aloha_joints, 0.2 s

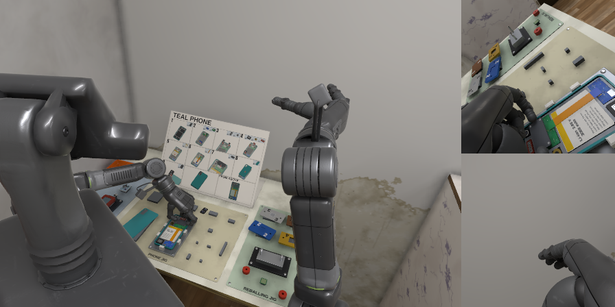R joints 61 -6 -19 124 15 -86 100, 458 31 591, 38 92 0, 92 -38 10, 96, tips 15 -12 123, 21 106 124, 4 106 125, -13 107 122, -28 104 102. L joints 5 60 -13 91 94 -64 -65, 382 380 16, 1 -2 -100, -46 89 -3, 21, tips 17 -22 107, 17 -71 108, 6 -45 65, -10 -42 57, -22 -41 52. Torso joints 358. Base. Camera -33 -291 814, 57 62 -54, 75 -66 5
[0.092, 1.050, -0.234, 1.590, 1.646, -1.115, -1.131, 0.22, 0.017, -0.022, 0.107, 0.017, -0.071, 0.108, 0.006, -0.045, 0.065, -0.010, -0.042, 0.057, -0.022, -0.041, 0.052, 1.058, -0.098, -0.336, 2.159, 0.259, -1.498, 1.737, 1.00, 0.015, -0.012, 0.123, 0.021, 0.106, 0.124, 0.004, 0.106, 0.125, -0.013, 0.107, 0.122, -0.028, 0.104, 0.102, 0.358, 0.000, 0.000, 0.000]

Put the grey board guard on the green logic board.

[0.098, 1.047, -0.237, 1.582, 1.648, -1.121, -1.142, 0.19, 0.017, -0.023, 0.107, 0.017, -0.070, 0.108, 0.006, -0.045, 0.065, -0.010, -0.042, 0.057, -0.021, -0.041, 0.052, 1.058, -0.098, -0.336, 2.159, 0.260, -1.498, 1.737, 1.00, 0.015, -0.012, 0.123, 0.021, 0.106, 0.124, 0.004, 0.106, 0.125, -0.013, 0.107, 0.122, -0.028, 0.104, 0.102, 0.358, 0.000, 0.000, 0.000]
